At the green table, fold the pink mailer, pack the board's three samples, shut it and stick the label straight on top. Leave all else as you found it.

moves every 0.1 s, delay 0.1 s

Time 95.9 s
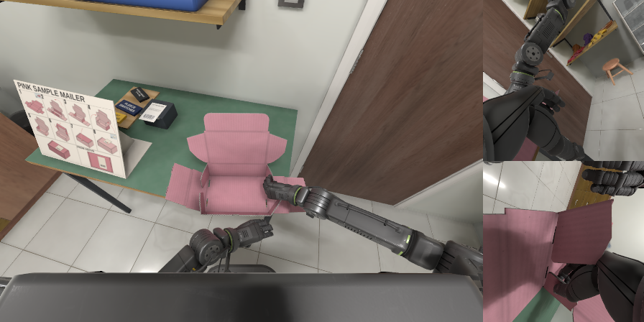C556 R531653327491552585403515481000t513533605i518545605m503542605r489540602l477540592e611600252 L518660280535593513414537466066t512500604i518421605m503421605r489421602l477420590e431620216 E500556

hold
Rt500513495
L499500499
L498500499
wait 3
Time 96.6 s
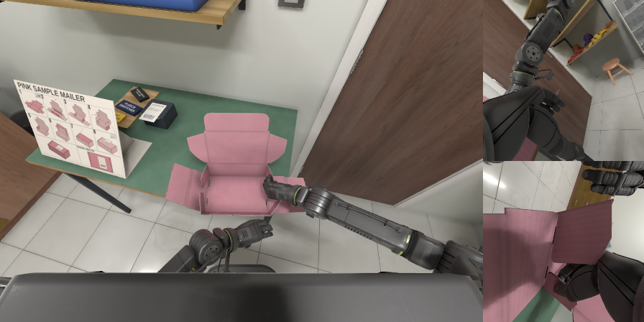C556 R531653327491552585403515481000t513533605i518545605m503542605r489540602l477540592e611600252 L518660280535593513414537466066t512500604i518421605m503421605r489421602l477420590e431620216 E500556

R500498501496500500500
R500496503492500500500
R500495504489500501500 L499499502
R500494505487500501500 L498499506500501500500
R500495505488500500500 L498498509
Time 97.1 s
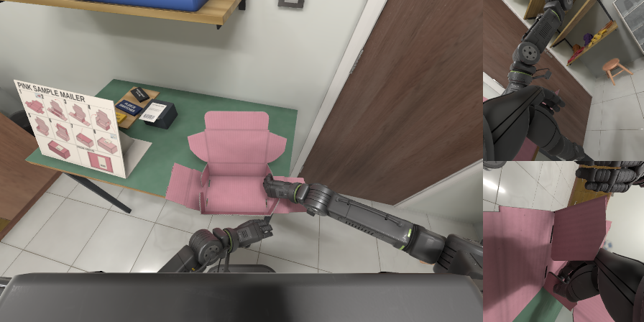C556 R531653328491557582403514480000t513533605i518545605m503542605r489540602l477540592e612597255 L518660280535593513414537466066t512500604i518421605m503421605r489421602l477420590e430620216 E500556

R500495505489500500500 L497498509
L498498507500501500500
hold
L499500501l500501500
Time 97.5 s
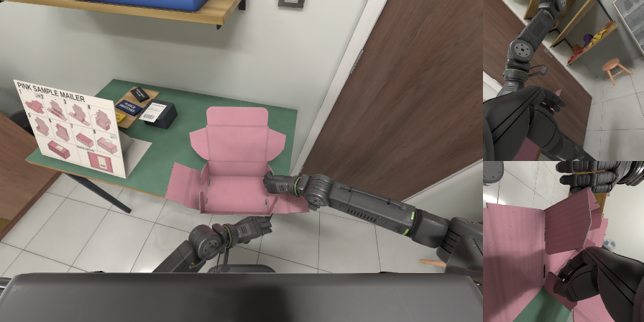C556 R531651329491566574403511478000t513533605i518545605m503542605r489540602l477540592e613593262 L517659283535593513413537467066t512500604i518421605m503421605r489421602l477420590e430621219 E500556

hold
Ll500499500
hold
L499499500
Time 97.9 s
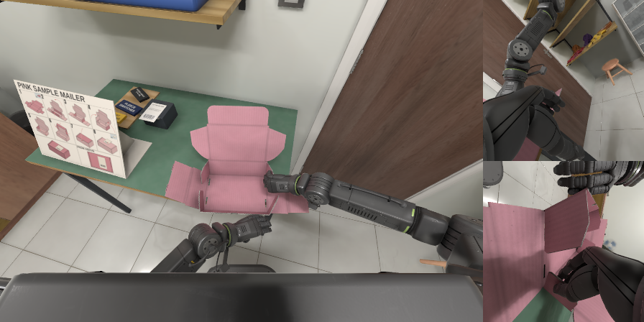C556 R531651329491567574403510478000t513533605i518545605m503542605r489540602l477540592e613592262 L517659283535593513413537467066t512500604i518421605m503421605r489421602l477420590e430621219 E500556

L497497504501501500500
L495496509501503500500
R499500499501500500500 L496495511
R499501498503500500500 L497496511
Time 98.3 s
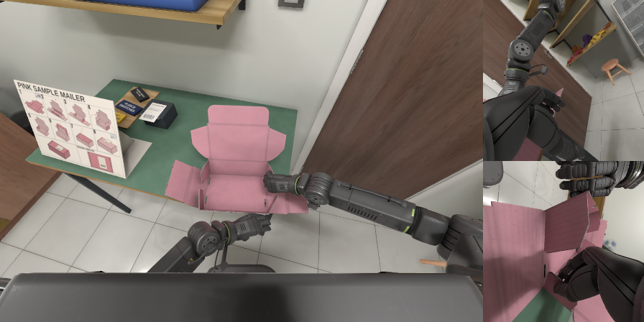C556 R531651329491567574403511478000t513533605i518545605m503542605r489540602l477540592e613592262 L516659285535593513413538469066t512500604i518421605m503421605r489421602l477420590e429621220 E500556

R500503497506500501500 L499496509
R500504495508501502500 L500497508
R500504495509502502500 Ll499500500
R499505495509503503500
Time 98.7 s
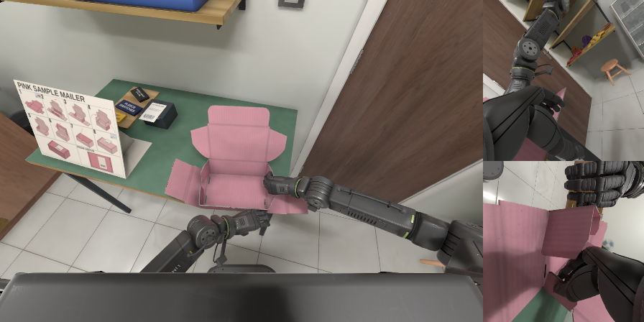C556 R531652328490562578403511479000t513533604i518545605m503542605r489540602l477540592e613594260 L516658288535593513412538470066t512500604i518421605m503421605r489421602l478420590e429622224 E500556

R498504495509504503500i500497499
R497504495508505503500 Ll499500500
R496504496506508502500
R495503496505510500500
